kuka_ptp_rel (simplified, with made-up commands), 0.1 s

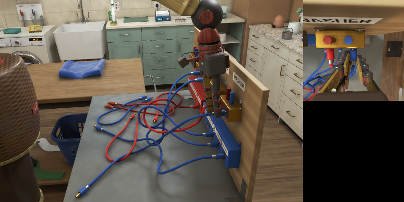R joints 18 60 9 51 -2 52 -19, 830 -266 266, 13 -7 -99, 4 -100 8, 16. Torso joints 478. Base. Camera 593 -995 664, 5 90 -44, 100 -8 -4

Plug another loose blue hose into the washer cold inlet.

PTP_REL {A1 -0.89, A2 0.04, A3 0.21, A4 0.00, A5 -3.28, A6 -0.75, A7 2.83}
GRIP(0.2)
